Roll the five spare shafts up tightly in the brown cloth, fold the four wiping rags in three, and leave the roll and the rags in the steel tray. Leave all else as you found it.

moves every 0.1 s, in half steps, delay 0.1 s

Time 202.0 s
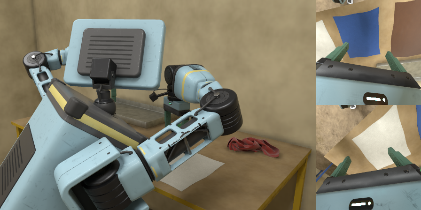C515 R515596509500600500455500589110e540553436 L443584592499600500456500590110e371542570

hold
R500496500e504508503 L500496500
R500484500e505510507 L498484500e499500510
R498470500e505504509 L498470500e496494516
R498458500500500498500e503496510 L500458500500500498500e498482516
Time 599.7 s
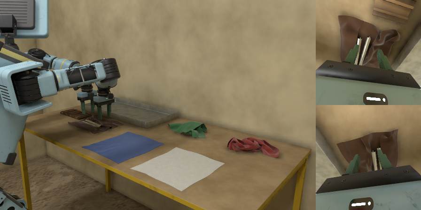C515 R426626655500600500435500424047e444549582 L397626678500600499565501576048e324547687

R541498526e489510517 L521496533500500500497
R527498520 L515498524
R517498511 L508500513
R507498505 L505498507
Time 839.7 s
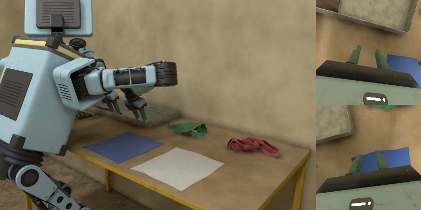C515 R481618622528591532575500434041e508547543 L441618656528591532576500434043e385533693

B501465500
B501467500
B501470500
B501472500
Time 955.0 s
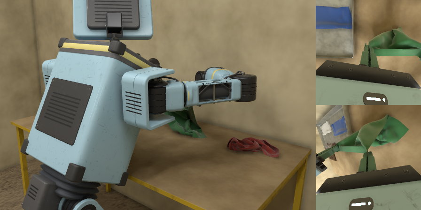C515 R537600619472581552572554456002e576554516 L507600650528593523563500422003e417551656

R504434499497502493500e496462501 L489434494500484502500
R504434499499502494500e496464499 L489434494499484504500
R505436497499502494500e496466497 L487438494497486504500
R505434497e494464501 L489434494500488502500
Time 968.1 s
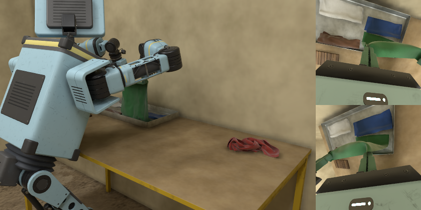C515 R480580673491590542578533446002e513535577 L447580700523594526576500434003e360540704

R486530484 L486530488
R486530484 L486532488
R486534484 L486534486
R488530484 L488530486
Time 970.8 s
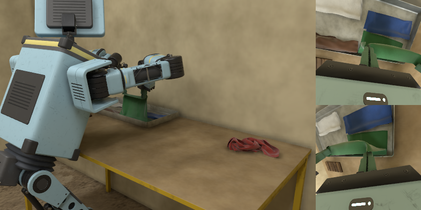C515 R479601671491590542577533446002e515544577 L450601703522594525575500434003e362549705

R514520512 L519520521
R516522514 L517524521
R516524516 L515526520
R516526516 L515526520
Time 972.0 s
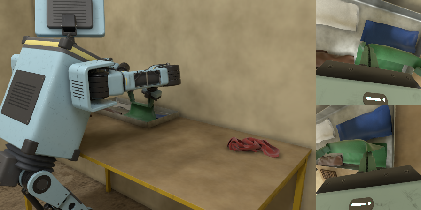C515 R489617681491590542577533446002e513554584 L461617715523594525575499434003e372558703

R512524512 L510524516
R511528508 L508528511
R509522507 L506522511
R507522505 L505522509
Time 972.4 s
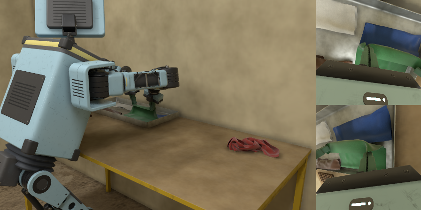C515 R491622684491590542577533446002e511558586 L464622718523594525575499434003e375561702

R505516505 L503516508
R504512503 L501512506
hold
L500502502
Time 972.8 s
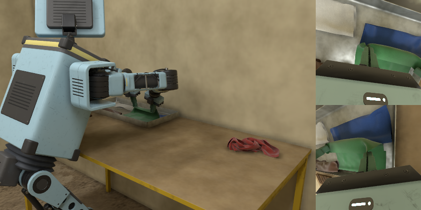C515 R492626685491590542577533446002e510560587 L465626720523594525575499434003e376563701

hold
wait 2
L500496502
R502498498 L500492502
R502496500 L500486502
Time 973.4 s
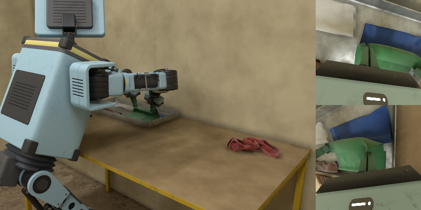C515 R492626685491590542577533446002e510560587 L465626720523594525575499434003e376564701

R502494500 L502482502
R500494500 L502478502
R500494500 L504476503e506480499
R500494500 L504474503
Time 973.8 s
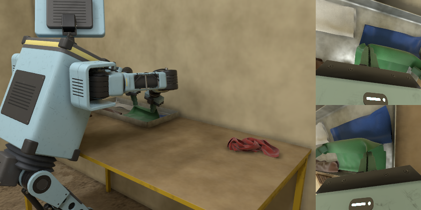C515 R492625685491590542577533446002e510560587 L465622720523594525575499434003e376561701

R500494500 L504476503
R500496498 L502480500
R500494500 L502476502
R500494500 L502476500
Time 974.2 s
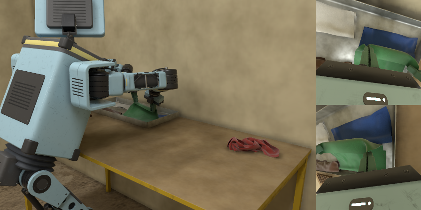C515 R492624685491590542577533446002e510559587 L466618720523594525575499434003e377559701

R500496500 L502480500
L502486500
R500498500 L502490502
hold
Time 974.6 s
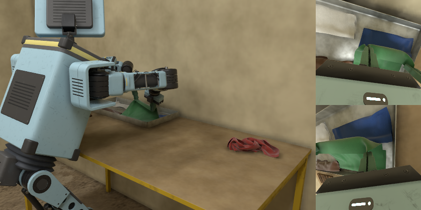C515 R492623686491590542577533446002e510559587 L466613720523594525575499434003e377557701

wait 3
R502500498
L500498500
R500498498 L500494500
R500496498 L502490500
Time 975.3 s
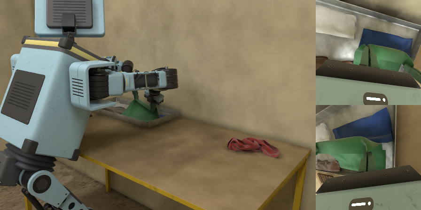C515 R492623686491590542577533446002e510559587 L467613720523594525575499434003e377557701

R502494500 L504486503
R502494500 L504484503
R500494500 L504482503
R500494498 L504482501
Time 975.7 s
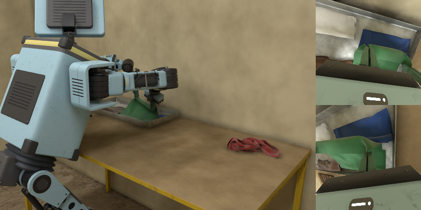C515 R492622686491590542577533446002e510558587 L467610720523594525575499434003e378555700

R500492498 L504484501
R502494498 L504486503
R502496500 L502488502
R500498500 L502492502
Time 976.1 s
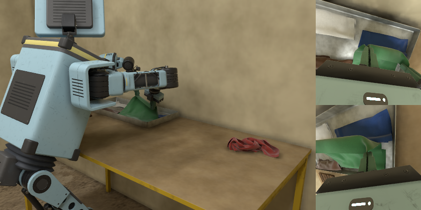C515 R492620685491590542577533446002e511557587 L468607720523594525575499434003e379554700

L500496502
hold
hold
hold
L498504502
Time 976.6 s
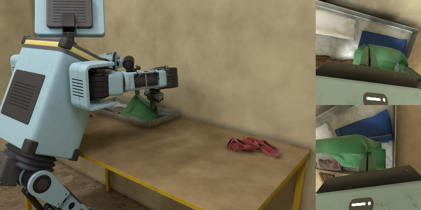C515 R492620686491590542577533446002e511557587 L469606720523594525575499434003e379554700

R500502498 L498510502
R500506498 L496518501
R501508496 L494524501
R501508496 L492530501
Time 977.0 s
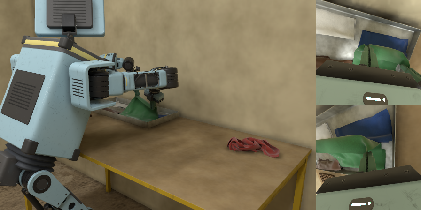C515 R492621685491590542577533446002e511558587 L468608720523594525575499434003e379555700

R501508496 L492532501
R500508498 L494532501
R500508498 L494530501
R500508498 L494530501
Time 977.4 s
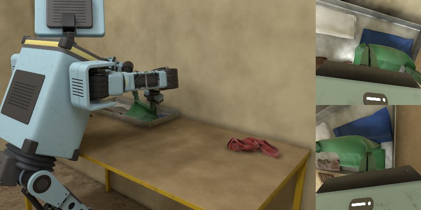C515 R491622685491590542577533446002e511558586 L467615720523594525575499434003e378558700

R502510498 L494530499e498506502
R502512498 L494530499
R504512501 L494528499
R504510501 L494526497
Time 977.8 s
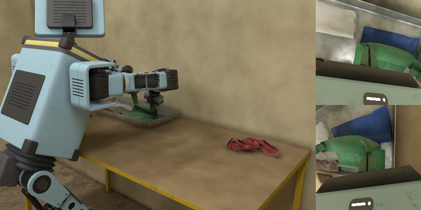C515 R491624685491590542577533446002e511560586 L466621720523594525575499434003e377560701

R502512500 L493526495
R499510496 L491522493
R495506491e502492498 L489516490
R492502487 L486508486
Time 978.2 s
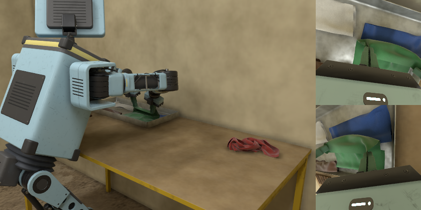C515 R491627684491590542577533446002e511560586 L464626719523594525575499434003e375563701

R488498482 L485502482
R487500478 L483502479
R485502478 L483504477
R485506478 L481506477
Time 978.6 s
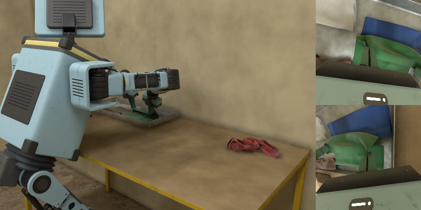C515 R489627681491590542577533446002e512559584 L461627715523594525575499434003e373563702

R485506478 L481508477
R485508476 L481510475
R485508476 L481512475
R485510476 L481512475
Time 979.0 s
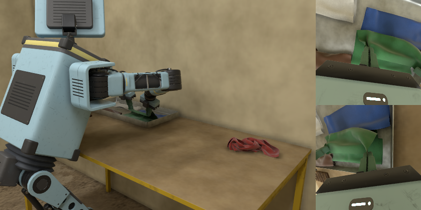C515 R485628676491590542577533446002e514559581 L458628710523594525575499434003e370564703

R485510478498500500500 L481512477
R487510480 L485512480
R490510482e503494494 L486512482e496498501
R490512482498502498500 L488512484
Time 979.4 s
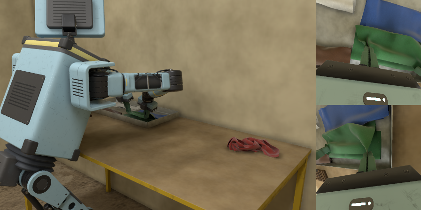C515 R482631671491590542577533446002e515560579 L454631705523594525575499434003e367565704

R490510482 L488510484
R490510484498500498500 L486512484
R490510484498500498500 L488512484
R492510485 L488512484
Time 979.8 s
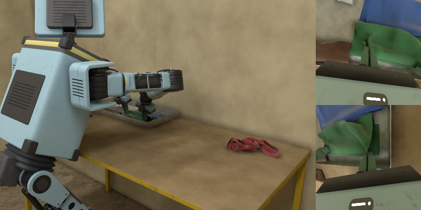C515 R480633668492591541578531445002e516559578 L452633701523594525575499434003e366565704

R492510485496502497500 L490510486
R494508489 L492508489
R497504493 L495506493
R499502496 L496504497
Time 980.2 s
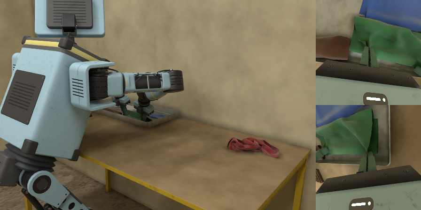C515 R479635665494591540578530444002e516560578 L450635699523594525575499434003e365566704

hold
hold
hold
R502504500495502495500 L500502500
R502506500487504490500 L500504500500500502500
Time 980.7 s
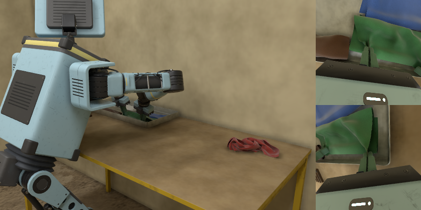C515 R478635665494591540578530444002e516560577 L450635698523594525575499434003e365566704

R500508500480506485500 L498508500
R500510500477508480500 L498512500499498504500
R500512498473508478500 L498512500497498504500
R502510498475508480510 L498510500498500502510
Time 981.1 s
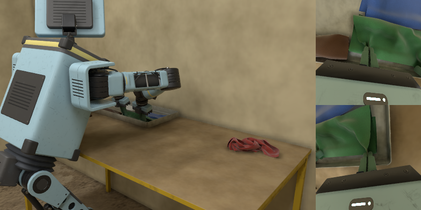C515 R478637665504596528578515439002e512558585 L450637698522594525576500435003e366567704

R502506498480508485505 L498508500498500502504
R502502498488504488500 L498506500500500502503
R503502496493502493500
R505502497497502495508 L498500502500500500507
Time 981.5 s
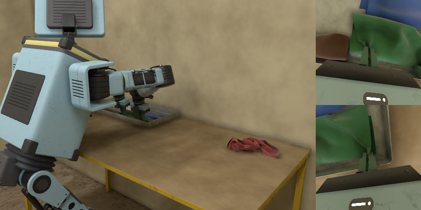C515 R479638664517598513575495434004e505557594 L450638698520595524576500435008e366568704

R505500497 L497500504
R505500497498500498500 L495500503500500500506
R505500495498500500500e500492500 L495500503
R503500496 L495500505500500500506
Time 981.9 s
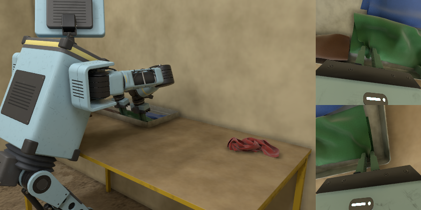C515 R480639664519597511575493434012e505557594 L449638699520595524576500435020e365568704

R505498497 L495500505
R505500495 L495500505500500500506
R505500497 L495500503
R505500497 L493500503500500500506
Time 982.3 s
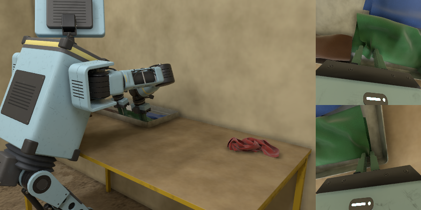C515 R481638663519598511574493434012e506556594 L448638700520595524576500435032e364568704

R505500497 L493500505
R505500495 L495500505
L495500503
R503500496 L497500504
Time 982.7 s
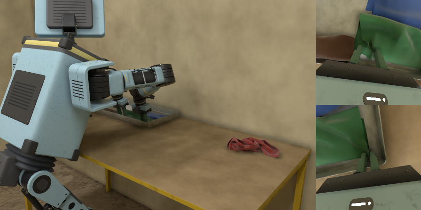C515 R482638662519598511575493434012e506555593 L447638701520595524576500435038e363568704

R502500498 L498500502
L500500502500500500503
L500500500
hold
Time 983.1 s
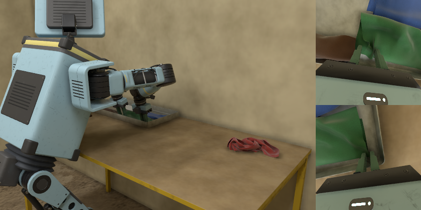C515 R482638661519598511575493434012e507555592 L446638701520595524576500435039e362568704

hold
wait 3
R500496500 L500496500
R500490500 L500490500
R502484502502500500500 L502484500
